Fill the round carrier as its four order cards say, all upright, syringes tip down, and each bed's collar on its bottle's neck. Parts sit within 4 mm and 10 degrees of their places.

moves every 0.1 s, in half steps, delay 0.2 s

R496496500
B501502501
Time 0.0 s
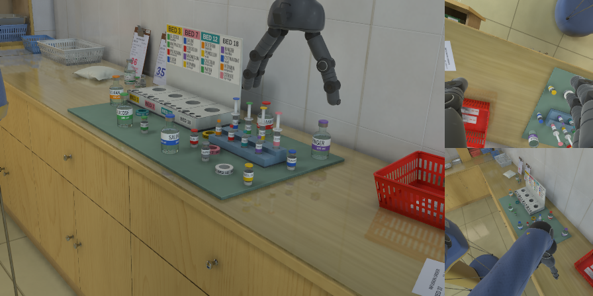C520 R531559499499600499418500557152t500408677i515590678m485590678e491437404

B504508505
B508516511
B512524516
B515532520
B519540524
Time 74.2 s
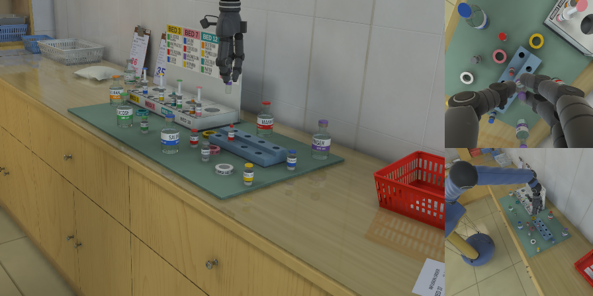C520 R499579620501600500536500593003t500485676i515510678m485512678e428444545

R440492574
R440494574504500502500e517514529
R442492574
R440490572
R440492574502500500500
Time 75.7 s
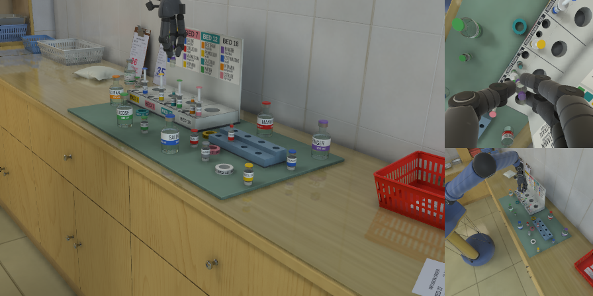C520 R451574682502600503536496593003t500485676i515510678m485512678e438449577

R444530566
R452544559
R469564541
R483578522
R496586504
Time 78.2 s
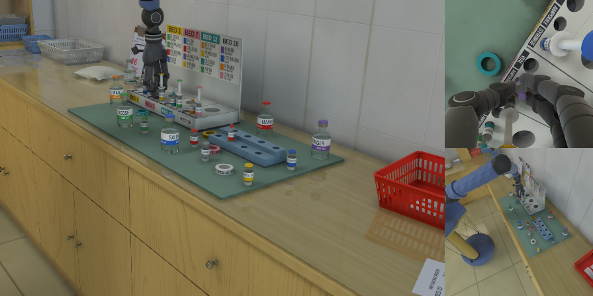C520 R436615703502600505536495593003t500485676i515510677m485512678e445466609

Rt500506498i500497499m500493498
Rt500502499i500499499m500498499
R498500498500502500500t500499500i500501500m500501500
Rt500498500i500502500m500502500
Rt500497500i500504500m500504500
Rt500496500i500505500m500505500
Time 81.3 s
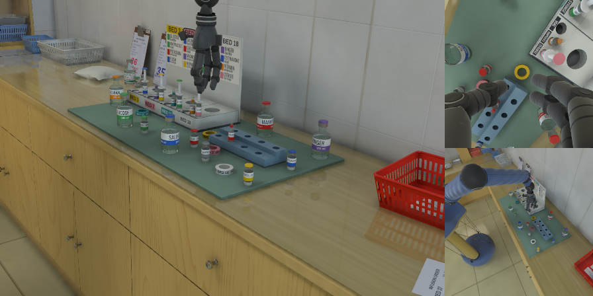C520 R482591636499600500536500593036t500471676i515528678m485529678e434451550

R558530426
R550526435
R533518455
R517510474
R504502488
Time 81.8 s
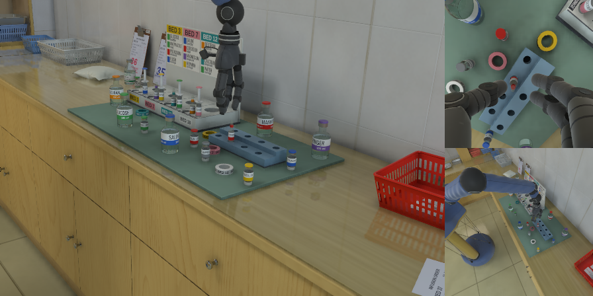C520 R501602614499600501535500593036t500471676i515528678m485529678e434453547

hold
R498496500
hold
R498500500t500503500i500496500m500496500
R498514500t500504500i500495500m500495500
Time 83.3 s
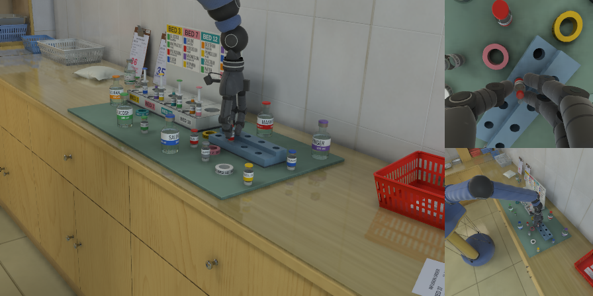C520 R503619611500600500535500593012t500481676i515515678m485516678e440463548

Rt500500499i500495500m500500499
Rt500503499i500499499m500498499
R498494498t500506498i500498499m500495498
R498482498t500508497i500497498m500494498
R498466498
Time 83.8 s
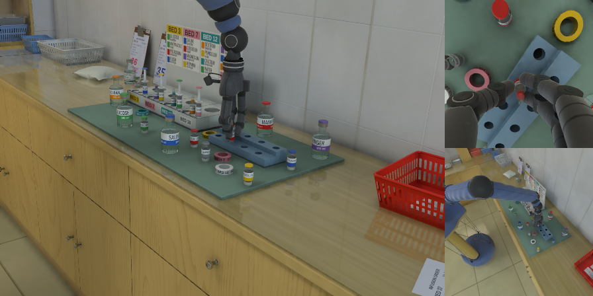C520 R503619611500600500536500593007t500483677i515510678m485513678e440463548

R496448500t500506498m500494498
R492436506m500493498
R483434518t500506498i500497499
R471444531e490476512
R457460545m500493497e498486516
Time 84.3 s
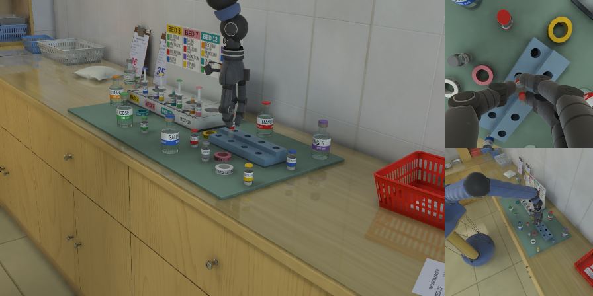C520 R503609611500600500536500593004t500485676i515510678m485513678e436457547

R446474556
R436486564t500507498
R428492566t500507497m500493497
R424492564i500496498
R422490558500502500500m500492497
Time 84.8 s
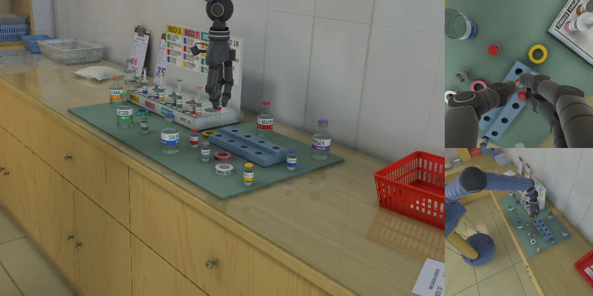C520 R491600624500600500536500593004t500485676i515510678m485513678e434452548

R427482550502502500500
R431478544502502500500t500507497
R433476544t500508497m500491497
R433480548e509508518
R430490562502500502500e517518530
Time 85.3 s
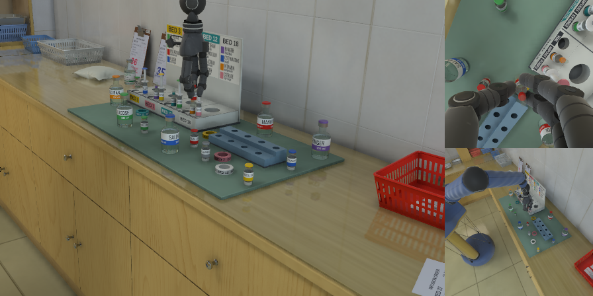C520 R474597639501600500537499593003t500485676i515509677m485513678e435453550

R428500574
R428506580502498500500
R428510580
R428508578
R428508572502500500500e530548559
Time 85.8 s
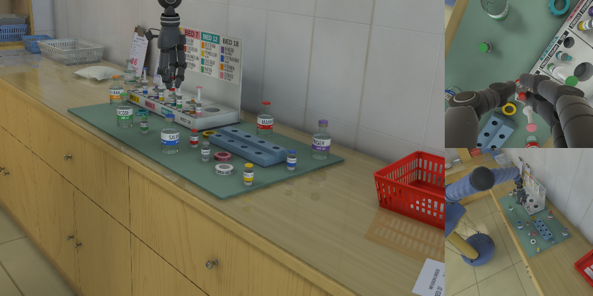C520 R455595656501600501537499593003t500485676i515509677m485513678e441459560

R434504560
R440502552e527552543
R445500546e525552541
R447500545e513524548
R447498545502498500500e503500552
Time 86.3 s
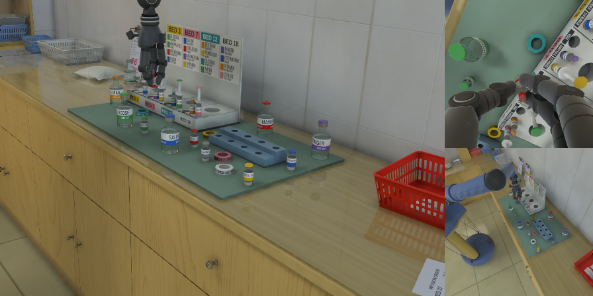C520 R437597675502600502536498593003t500485676i515509677m485513678e448471575

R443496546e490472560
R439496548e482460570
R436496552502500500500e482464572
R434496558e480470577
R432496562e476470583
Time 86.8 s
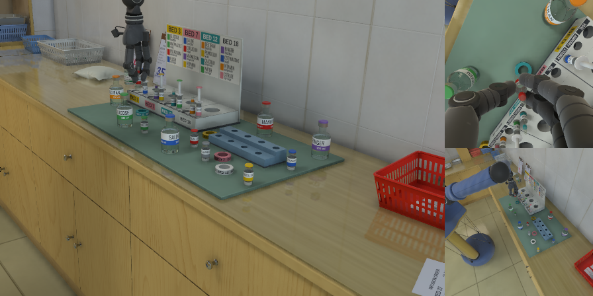C520 R421598690503600502535497593003t500485676i515509677m485513678e447467593

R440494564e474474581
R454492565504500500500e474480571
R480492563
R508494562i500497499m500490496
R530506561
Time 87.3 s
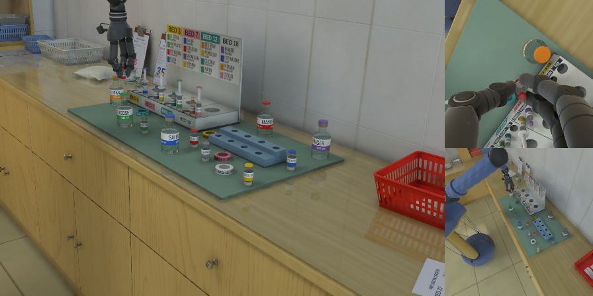C520 R405598707503600503536496593003t500485676i515509677m485513678e439457617

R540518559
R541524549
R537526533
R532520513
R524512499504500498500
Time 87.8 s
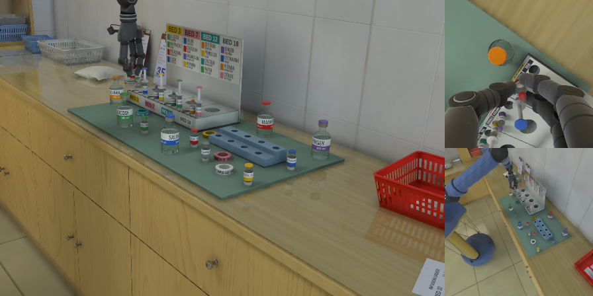C520 R412601722503600503536496593003t500485676i515509677m485513678e435458631

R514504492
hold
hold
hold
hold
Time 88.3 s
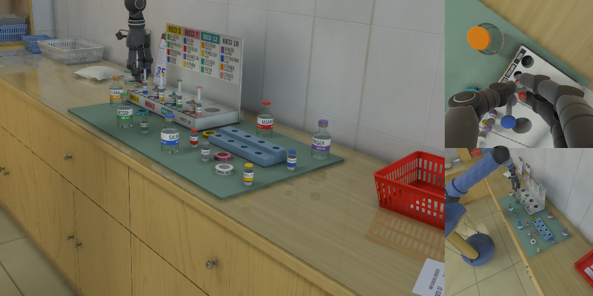C520 R419605725503600505536495593003t500485676i515509677m485513678e437460630

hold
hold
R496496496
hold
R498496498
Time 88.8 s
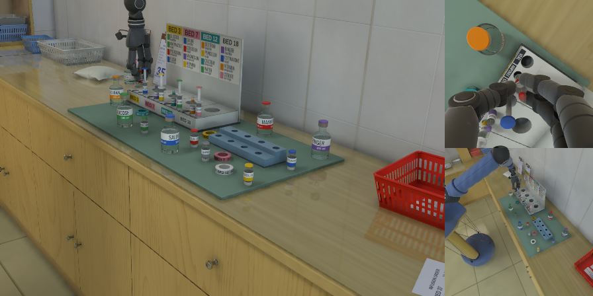C520 R419605725503600505536495593003t500485676i515509677m485513678e436460630

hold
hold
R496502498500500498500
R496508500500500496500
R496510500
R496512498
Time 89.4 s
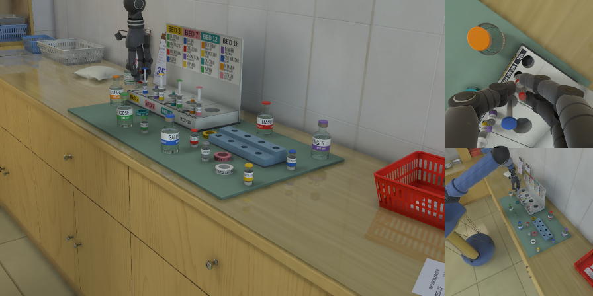C520 R419606725504600505536494593003t500485676i515509677m485513678e436460631

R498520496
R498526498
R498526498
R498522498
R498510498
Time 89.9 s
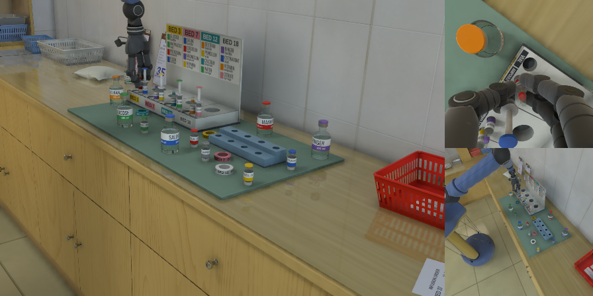C520 R418612725505600504536494593003t500485676i515509677m485513678e436463634

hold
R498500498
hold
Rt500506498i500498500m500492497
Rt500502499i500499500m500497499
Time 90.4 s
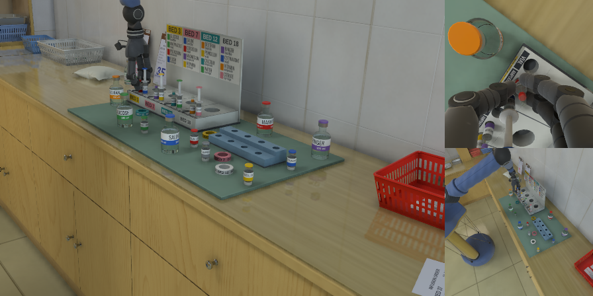C520 R418615725505600505536494593003t500485676i515509677m485512678e437464635

R498500498498498500500t500499500i500501500m500501500
Rt500498500i500502500m500502500
Rt500497500i500504500m500503500
Rt500496500i500505500m500504500
R498494498t500489500i500516500m500513500
R496482502t500487500i500519500m500516499
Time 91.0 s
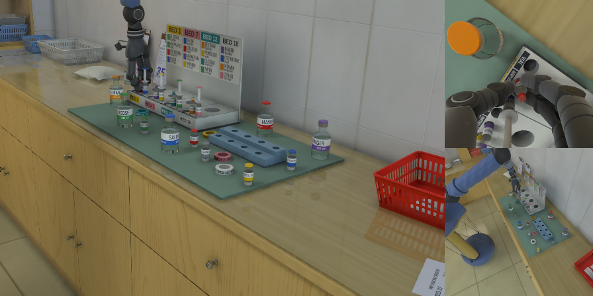C520 R418615725505600504535495594009t500482676i515512677m485515678e436464636

R494464506500498498500i500514501m500512500
R488434506500494498500
R484404502500488500500m500501500
R489396476498484500500
R501402450496482500500
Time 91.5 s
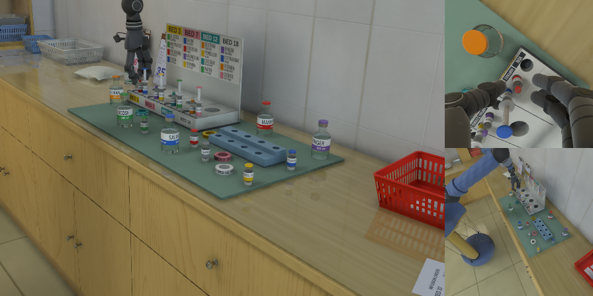C520 R417605726505600504532494595039t500469676i515530678m485530678e435460634

R524424431496480502500
R544446419496478502500
R560468414496476502500
R568484414494474502500
R572496416494474502500e520518421
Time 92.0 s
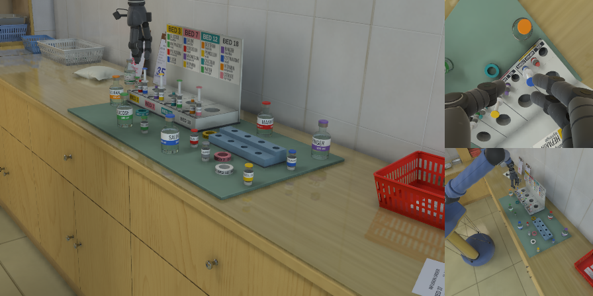C520 R421585713504600504515496599039t500469676i515530678m485530678e437452612

R572500416494474502500
R572502416496474500500
R574504414496472500500
R576506416496472498500e502506436
R576506416498472498500e494494440
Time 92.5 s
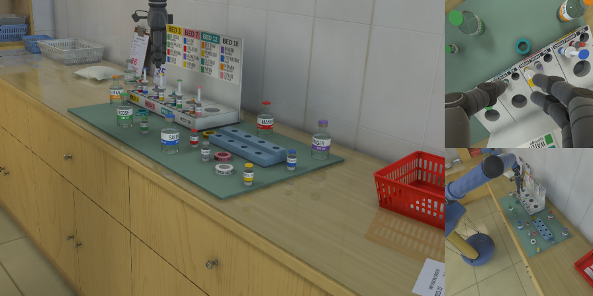C520 R443584688500600501488499599039t500469676i515530678m485530678e443457586

R574504416498472498500
R574504414498472498500
R572506416498470498500
R574504418498470498500
R572504418498470496500
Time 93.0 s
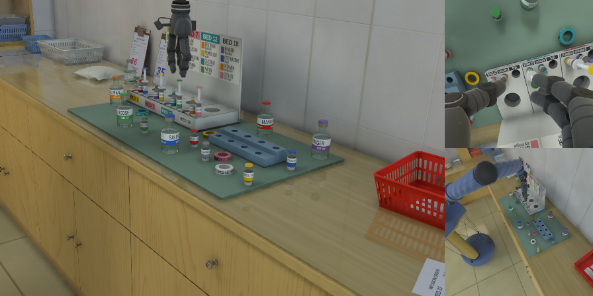C520 R463587665499600501461499592039t500469676i515530678m485530678e441456568

R572508416498470496500e483480477
R572510418500470498500e486484486
R572512418500470498500
R572512420498470498500
R570516420498470498500
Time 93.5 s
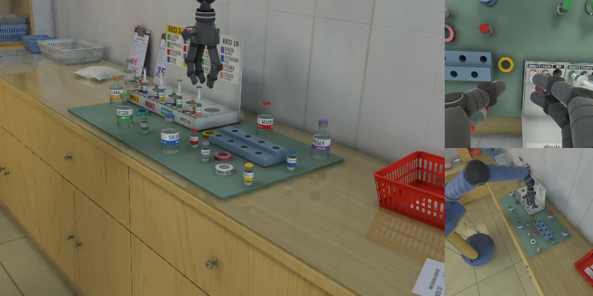C520 R484590643499600501436499577039t500469676i515530678m485530678e435450558

R570518420500468498500
R572518420500468498500
R570516420498470498500
R570518420498470498500
R570518420500470498500
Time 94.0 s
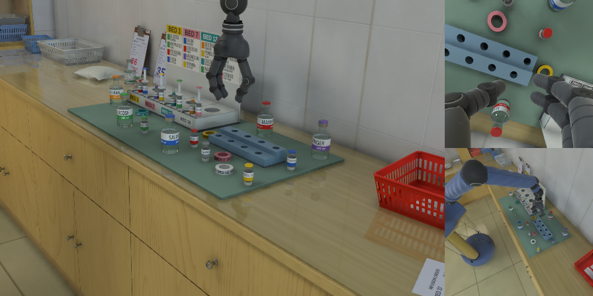C520 R504596621499600500416499555039t500469676i515530678m485530678e433448555

R570518420500470498500
R570518420500472496500
R570520420500474496500
R570524422498476498500
R570526422498478498500
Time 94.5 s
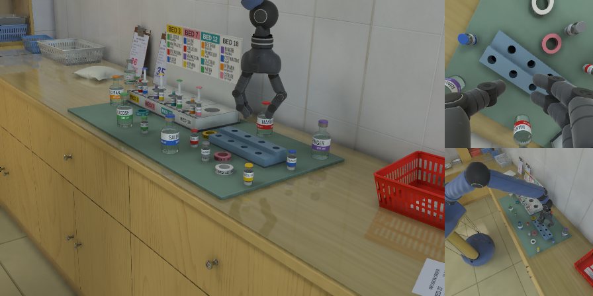C520 R524602600499600501404499530039t500469676i515530678m485530678e436451557

R568530424500482498500
R562532428500484498500
R544528447498490498500
R525518469498496496500
R508506486
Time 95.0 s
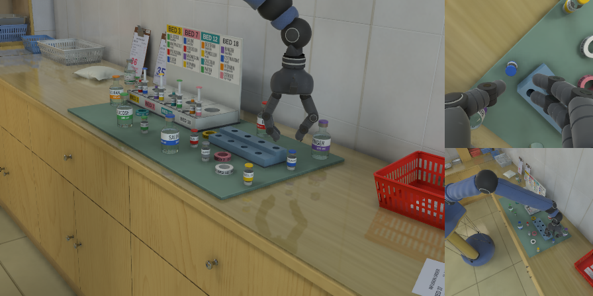C520 R541610581499600500401499512039t500469676i515530678m485530678e442462560

R500498496500500498500
hold
hold
hold
hold
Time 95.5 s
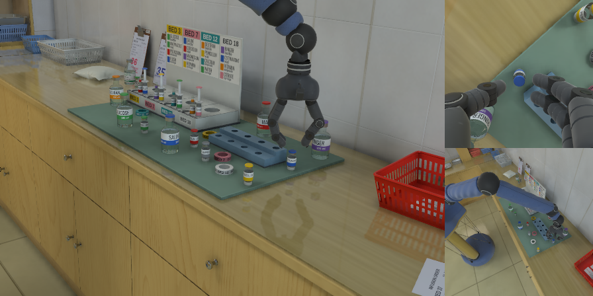C520 R545613577500600500401500511039t500469676i515530678m485530678e444466560

hold
R496496502
hold
hold
hold
R500514498t500504500i500495500m500495500
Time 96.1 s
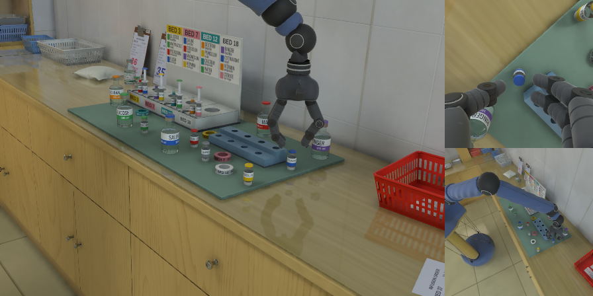C520 R545613577500600500401500511039t500469676i515530678m485530678e444466560

R500532496
R500536496t500504500i500495500
R500524496t500504500i500495500m500495500
R498508496t500504500i500495500
Rt500504500i500495500m500495500
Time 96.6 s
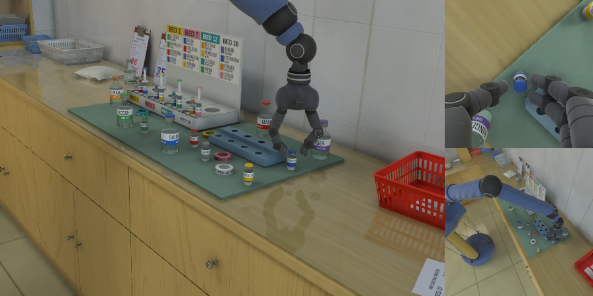C520 R546620577500600500401500511030t500473676i515525678m485525678e446470561

R498496498t500504500i500495500m500495500
Rt500504500i500495500m500495500
R498498500t500504500i500495500m500495500
Rt500504500i500495500m500495500
Rt500504500i500495500m500495500
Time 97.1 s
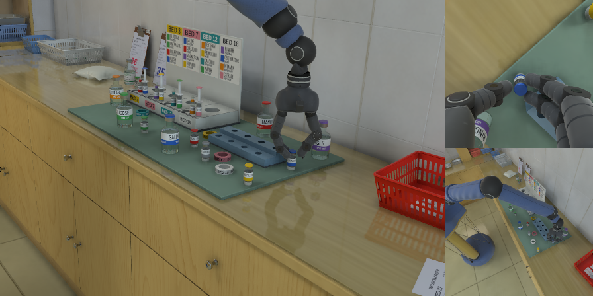C520 R546621576500600500401500511016t500479676i515517678m485518678e446471560

Rt500499500i500494500m500495500
Rt500501500i500498499m500499500
R498494498t500505498i500496498m500497498
R494482498500498500500t500510496i500495497m500496497
R488464500500496500500t500511496i500494497m500494497
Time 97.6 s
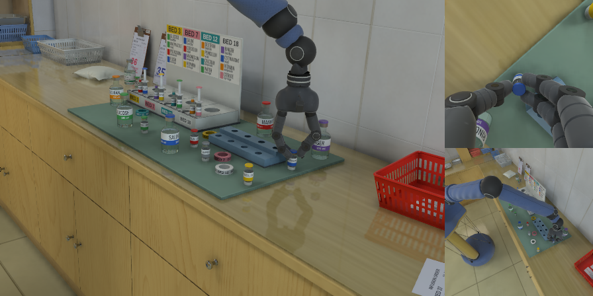C520 R545620576500600500401500511011t500480677i515513679m485513678e446471560

R476438507500494500500i500494498
R460420517500492500500t500508497i500494498
R441418528500488500500m500493498
R429428542500486500500
R422442554500484502500
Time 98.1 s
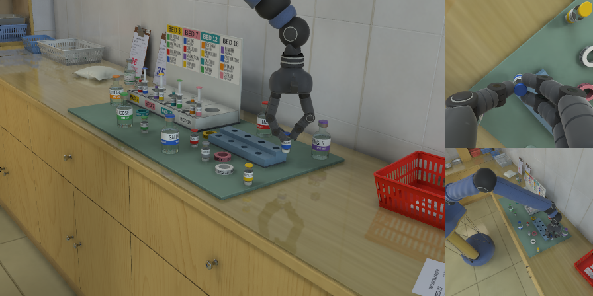C520 R539607579500600500400501505008t500483676i515513678m485514677e441460560

R418458560500484502500
R414470566500482502500
R414476568502482504500
R412480568500482504500e483470522
R412484570500482502500e485474526
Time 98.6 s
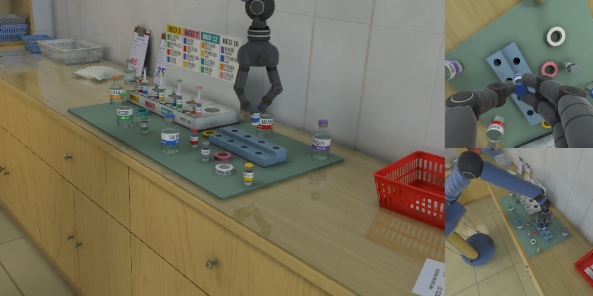C520 R518594595501600499401501489008t500483676i515513678m485514678e430441560

R414486572500480502500e487478524
R414490570502480504500e491484522
R416492572502480504500e493488522
R418492574500480502500
R418494574500482502500
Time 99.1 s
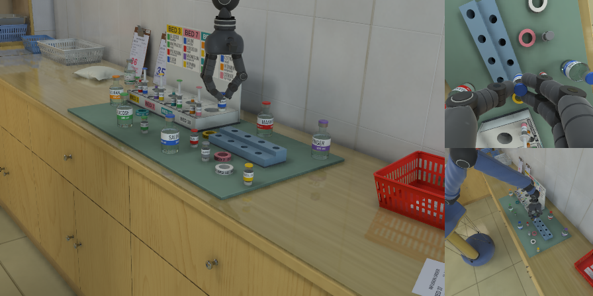C520 R494591614499600499404499471008t500483676i515513678m485514678e423430565

R418496576500482504500
R422500578500480504500
R428504582502480502500
R433510588502482502500
R443516590500484502500e522522561
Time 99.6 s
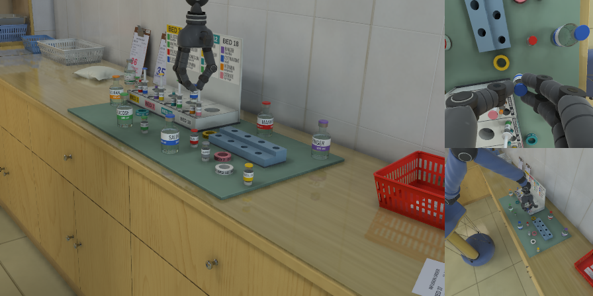C520 R473591636498600498411497454008t500483676i515513678m485514678e420426573

R459528593500484502500e530532573
R475536593502484502500e536542573
R496538582502488502500
R510538564502490502500
R519528539502492500500
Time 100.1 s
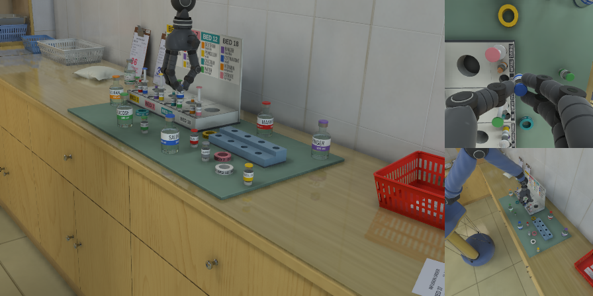C520 R462599661497600497420496441008t500483676i515513678m485514678e426431591

R520514517
R512502502
R502498498
hold
hold
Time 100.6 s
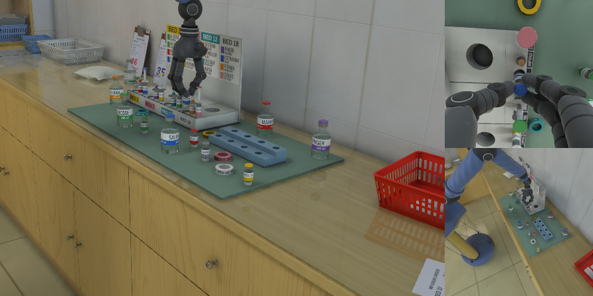C520 R467605669497600497422496437008t500483676i515513678m485514678e431439600

R498504496
R498510494
R498514494
R498514498
R498516500
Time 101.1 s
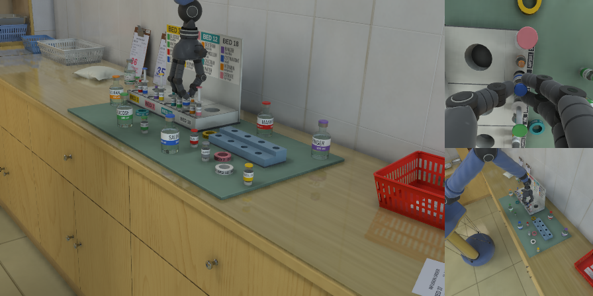C520 R467607669497600497422496437008t500483676i515513678m485514678e431440600

R496520498
R496522498
R498516498
R498506498
hold
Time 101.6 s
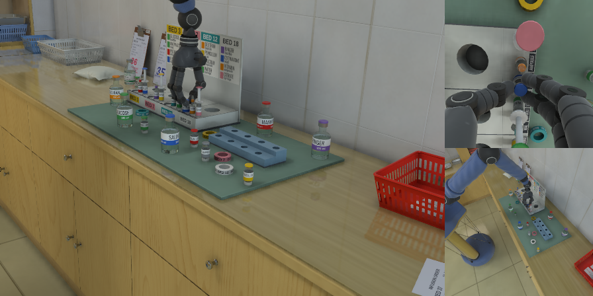C520 R467613668497600497422496437008t500483676i515513678m485514678e434444601

hold
hold
R498498500500498500500t500506498i500495498m500494498
R498498500500496500500t500502499i500498499m500498499
R498496498t500499500i500501500m500501500
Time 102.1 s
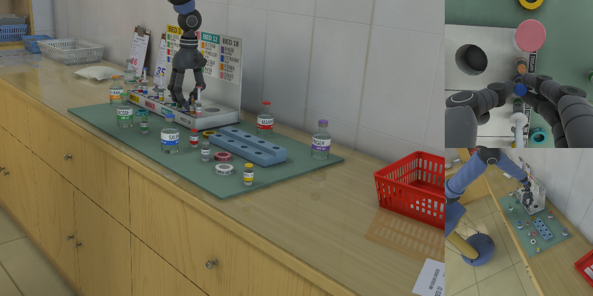C520 R467614668497600497422496437008t500483676i515513678m485514678e435445601

Rt500498500i500502500m500502500
Rt500497500i500504500m500503500
R498494498t500496500i500505500m500505500
R496482498500502500500t500488500i500516500m500515500
R492466496
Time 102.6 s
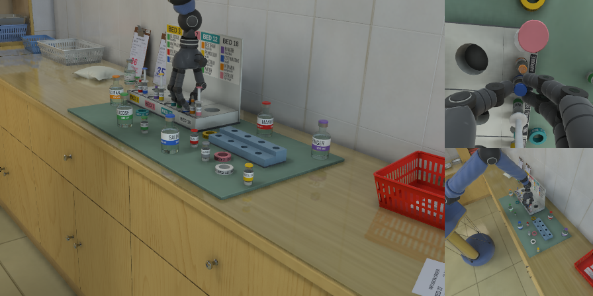C520 R467614668497600497423496436013t500480676i515516678m485516678e434445601

R485446482i500510500e479466481
R477432463502500498500e469452465
R476430441502498498500t500499501m500501500
R480438419502498498500
R493454404502498498500
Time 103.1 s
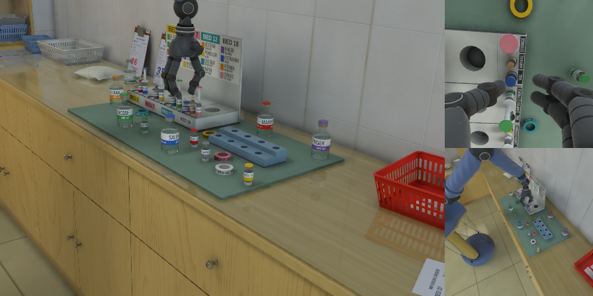C520 R463602663498600498423497436039t500469676i515530678m485530678e429436595

R507468396e470470435
R521482395500500498500e477480447
R533492395e485490452
R539500399e495500460
R545504399e499506466
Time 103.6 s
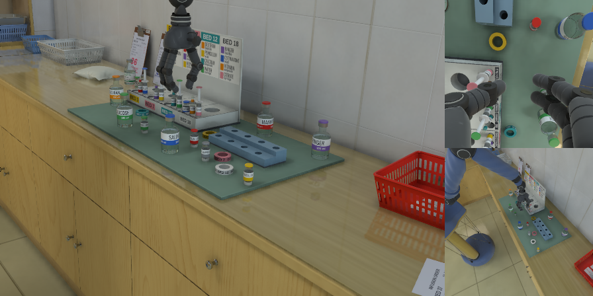C520 R464593639500600500424500435039t500468677i515530678m485530678e418424575

R549506401e505508470
R551508401e509512474
R553510403
R551514405498502498500
R553514405
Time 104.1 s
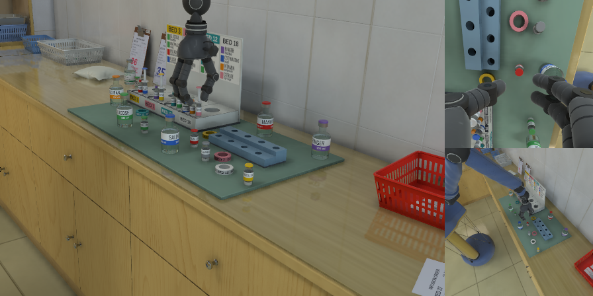C520 R478595609499600500424500436039t500468677i515530678m485530678e416424564

R555514406
R553514407
R553516407
R555518408
R555520408
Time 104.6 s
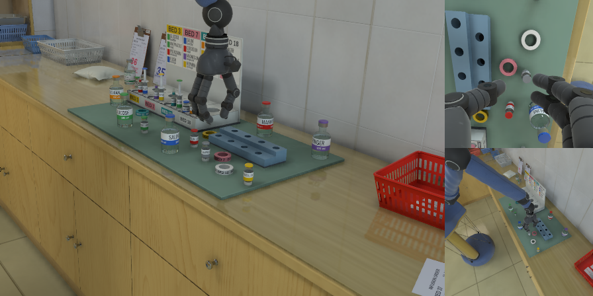C520 R493600584500600500423500436039t500468677i515530678m485530678e419429557

R555522410500502498500
R553526411
R548530417
R542530425
R529524449
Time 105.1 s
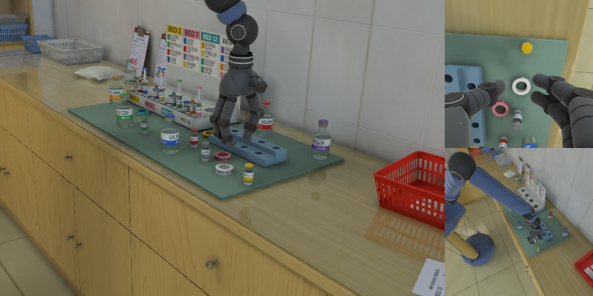C520 R509608559500600501422500437039t500468677i515530678m485530678e425438552

R517516472
R504504488
hold
hold
hold
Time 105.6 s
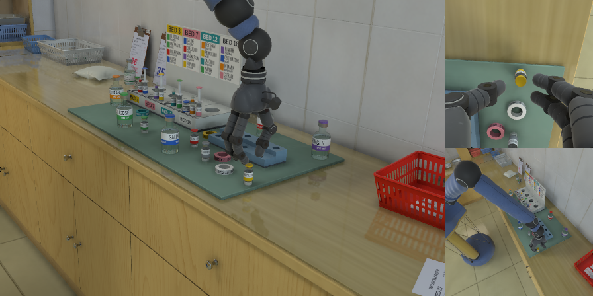C520 R515613549500600501422500437039t500468677i515530678m485530678e430445549

R500516500t500505500i500496500m500496500
R502534498t500506500i500495500m500495500
R502536498t500506500i500495500
R500524498t500506500i500495500m500495500
R498510500t500506500i500495500m500496500
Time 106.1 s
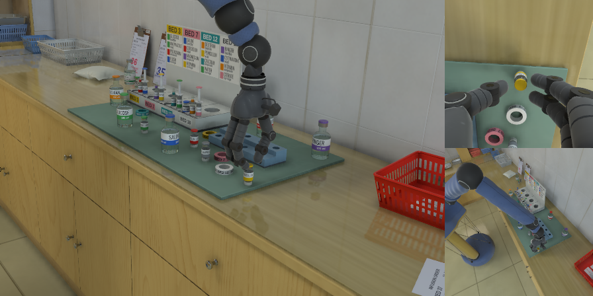C520 R515618549500600501422500437031t500473677i515527678m485527678e432448549

R496500500t500506500i500495500m500495500
Rt500506500i500495500m500495500
Rt500506500i500495500m500495500
Rt500506500i500495500m500495500
Rt500506500i500495500m500495500
